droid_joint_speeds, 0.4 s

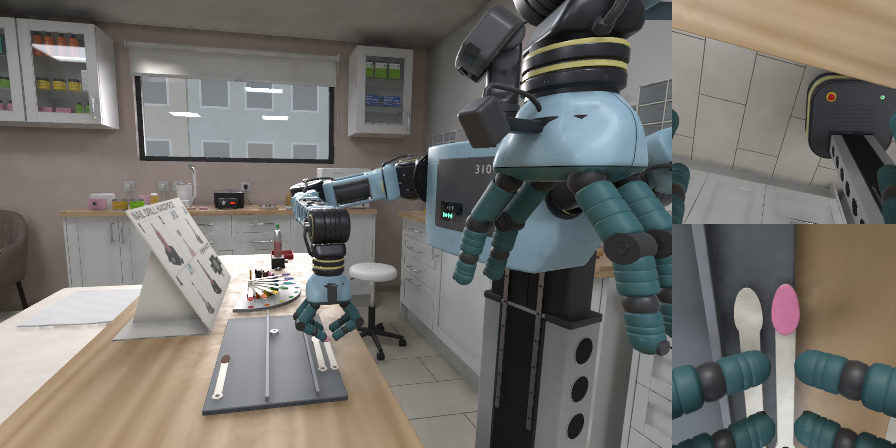R joints 76 36 -92 116 75 -86 -85, 379 -78 26, 0 0 -100, -97 25 0, 10, tips 19 -14 108, 19 13 108, -19 13 109, -19 -13 109. L joints -10 113 26 113 117 -94 121, 392 349 256, 0 0 -100, 0 -100 0, 112, tips 19 66 131, 19 -66 131, -19 -66 131, -19 66 131. Torso joints 694. Base. Camera 640 509 336, -42 -90 -13, -91 42 1

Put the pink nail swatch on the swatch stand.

[-0.07, -0.18, -0.04, -0.18, -0.07, 0.04, 0.04, 0.95, 0.000, 0.005, -0.003, 0.000, -0.006, -0.003, 0.000, -0.008, -0.005, 0.000, 0.007, -0.003, 0.00, 0.00, 0.00, 0.01, 0.00, 0.00, 0.01, 0.00, 0.000, 0.000, 0.000, 0.000, 0.000, 0.000, 0.000, 0.000, 0.000, 0.000, 0.000, 0.000, 0.000, 0.000, 0.000, 0.000]
